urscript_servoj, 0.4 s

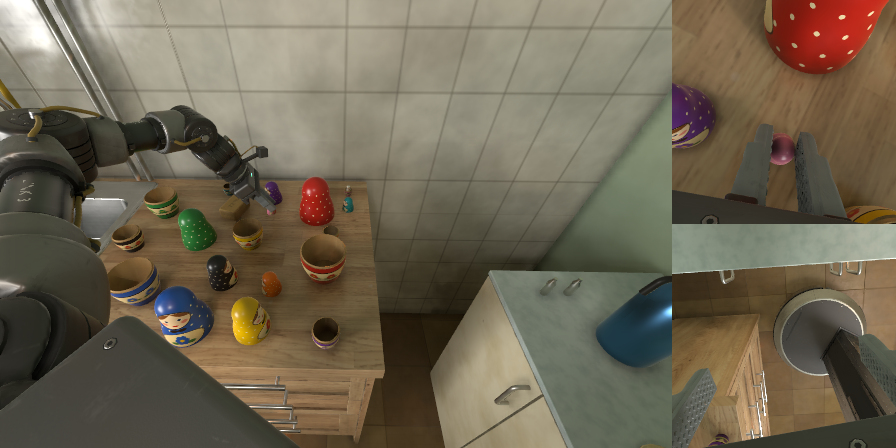R joints 146 39 -109 135 -70 42 -122, 356 -240 301, 0 0 -100, -78 -63 0, 110. L joints 98 69 -113 79 -49 22 -119, 569 528 53, 36 -35 -86, -71 -71 0, 18. Torso joints 774. Base. Head 31 43. Camera 122 43 565, 63 38 -68, 51 -86 0
servoj([2.5496, 0.6726, -1.9105, 2.3628, -1.2249, 0.7326, -2.1345]) # right
rq_move(0) # right
servoj([1.7037, 1.2062, -1.9659, 1.3784, -0.8542, 0.3782, -2.0713]) # left
rq_move(212) # left
set_torso([0.774])
set_base([0.000, 0.000, 0.0000])
set_head([0.5394, 0.7493])

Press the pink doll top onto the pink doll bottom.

servoj([2.5482, 0.6726, -1.9121, 2.3603, -1.2260, 0.7314, -2.1381]) # right
servoj([1.8536, 1.1374, -1.8999, 1.3563, -1.0408, 0.3684, -1.9605]) # left
rq_move(255) # left
